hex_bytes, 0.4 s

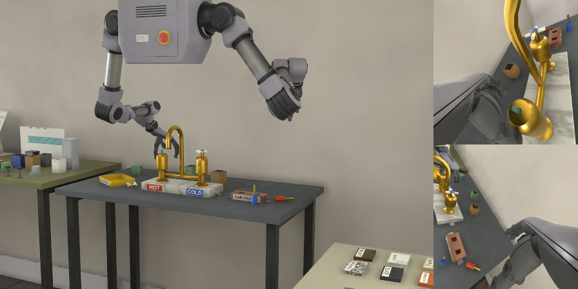R 280 203 2189, 0 100 0, -8 0 100, 96, tips 15 -12 123, 26 105 124, 5 106 125, -16 106 122, -40 102 103. L -235 413 2513, 0 100 1, -95 0 -32, 78, tips 15 -1 124, 25 -93 125, 5 -94 125, -11 -40 66, -27 -38 59. Base. Camera 561, 0 14 99, 100 0 0

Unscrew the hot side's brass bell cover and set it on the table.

800800800800800800000800800800800800800800800800800800800800800800A517317FB800800800318800800800800800800800800800800800800800800800800800800
